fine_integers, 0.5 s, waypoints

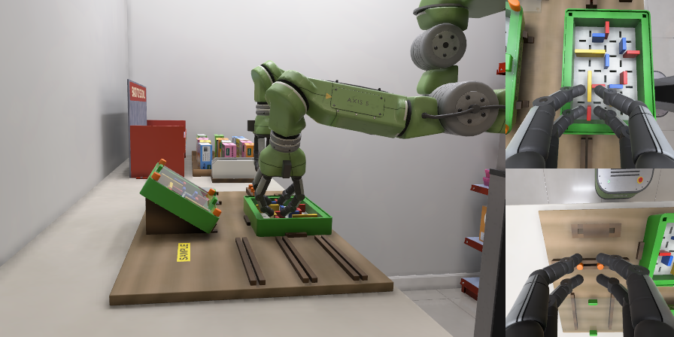R 527 -293 107, 0 0 -100, 0 100 0, 20, tips 18 -18 147, 18 18 147, -18 18 147, -18 -18 146. L 559 6 69, 0 -42 -91, -100 1 0, 12, tips 18 14 146, 18 -14 146, -18 -14 146, -18 14 147. Base. Camera 749 858 277, -16 -98 -15, -99 16 2
52748,-29296,10654,-65,-31396,39,1978,1845,-1804,14678,1842,1773,14656,-1842,1781,14673,-1842,-1824,14646,55939,630,6881,19681,-19960,4354,1211,1842,1402,14614,1842,-1409,14624,-1842,-1410,14628,-1842,1426,14651,0,0,0

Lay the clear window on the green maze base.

52747,-29296,10652,-66,-31397,43,1973,1845,-1843,14675,1842,1781,14652,-1842,1790,14669,-1842,-1833,14641,54875,5344,10783,19673,-19961,4335,1544,1842,1593,14615,1842,-1589,14622,-1842,-1603,14632,-1842,1513,14649,-5,-8,1
